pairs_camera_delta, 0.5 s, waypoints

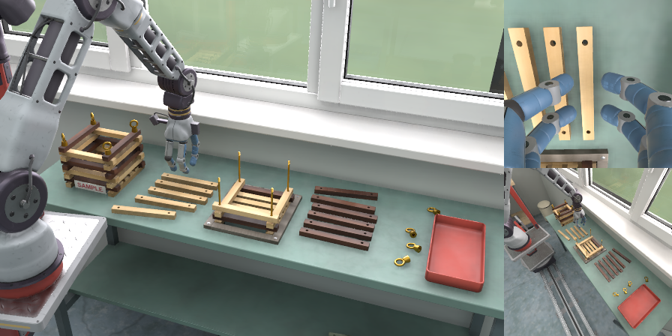R -191 -11 1577, 0 85 52, 34 -49 80, 26, tips 19 -21 146, 18 21 147, -18 21 147, -18 -21 147. Base. Camera 1584, 0 -86 -52

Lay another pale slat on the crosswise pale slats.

position x=+0 y=+20 z=+13 rotation rx=+0.1 ry=+0.0 rz=+0.0 grip=+1 thumb thumb_x=+0 thumb_y=+1 thumb_z=+0 index index_x=+0 index_y=+0 index_z=+0 middle middle_x=+0 middle_y=-1 middle_z=+0 ring ring_x=+0 ring_y=+0 ring_z=+0 | base forward=+0 left=+0 turn_left=+0.0
